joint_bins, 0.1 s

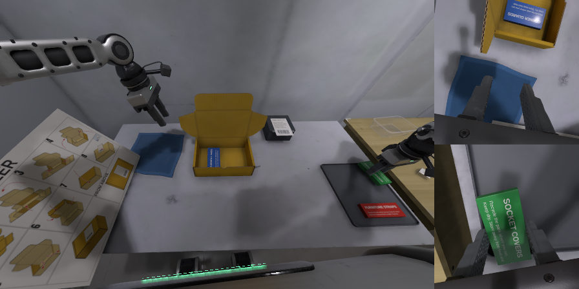R joints 72 74 -114 46 -63 58 -39, 340 -659 40, 0 0 -100, -8 100 0, 48. L joints 99 36 -105 82 110 -72 -52, 513 139 224, -1 -25 -97, -100 7 0, 38. Torso joints 445. Base. Head -5 50. Camera 117 -7 545, 63 -6 -77, -9 -100 0

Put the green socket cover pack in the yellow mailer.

135 134 131 138 118 133 110 88 128 128 128 128 128 128 128 89 128 128 128 128 128 128
